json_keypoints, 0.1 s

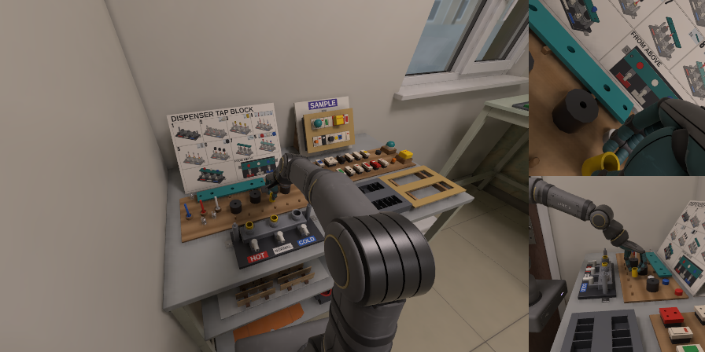R 523 14 55, 0 0 -100, 99 15 0, 16, tips 13 23 105, 18 52 105, 4 51 106. Camera 25 142 539, 77 -15 -62, -20 -98 0
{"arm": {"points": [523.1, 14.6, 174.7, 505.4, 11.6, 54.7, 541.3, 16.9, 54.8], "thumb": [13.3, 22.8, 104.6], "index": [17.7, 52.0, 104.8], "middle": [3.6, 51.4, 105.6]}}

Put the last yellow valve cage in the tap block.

{"arm": {"points": [476.7, -10.9, 204.1, 465.3, -12.5, 84.1, 486.2, -9.5, 84.0], "thumb": [12.9, 28.8, 103.1], "index": [17.7, 50.0, 104.9], "middle": [3.8, 48.1, 104.7]}}
